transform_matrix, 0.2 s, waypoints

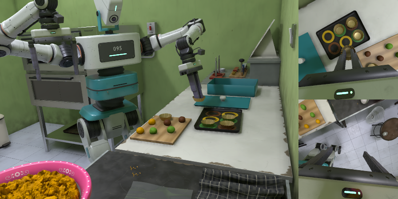R 358 -362 293, 0 0 -100, 0 -100 0, 128. L 503 221 111, 28 7 -96, 25 -97 0, 19. Base. Camera 1327 -592 438, -81 52 -28, 56 83 -7
right matrix: 1.000 -0.001 -0.002 0.358 -0.001 -1.000 0.001 -0.362 -0.002 -0.001 -1.000 0.293; gripper: 0.128
left matrix: 0.926 0.254 0.280 0.503 0.244 -0.967 0.070 0.221 0.288 0.003 -0.958 0.111; gripper: 0.019
base: 0.000 0.000 0.000

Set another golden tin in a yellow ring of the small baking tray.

right matrix: 1.000 -0.001 -0.002 0.358 -0.001 -1.000 0.000 -0.362 -0.002 0.000 -1.000 0.293
left matrix: 0.925 0.255 0.282 0.529 0.244 -0.967 0.075 0.270 0.292 -0.001 -0.956 0.111; gripper: 0.020
